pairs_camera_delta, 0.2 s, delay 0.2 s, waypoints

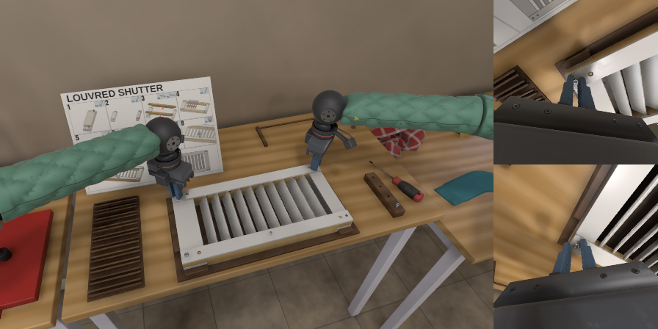R 215 -2 969, -1 72 70, -51 60 -62, 19. L -199 81 881, -1 72 70, 91 29 -29, 10. Base. Camera 736, 1 -72 -70

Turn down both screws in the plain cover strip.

R: position x=+0 y=+1 z=+2 rotation rx=-0.1 ry=-0.8 rz=-0.8 | L: position x=+0 y=+2 z=+1 rotation rx=-0.1 ry=+1.0 rz=+1.0 grip=-10 | base forward=+0 left=+1 turn_left=+0.0
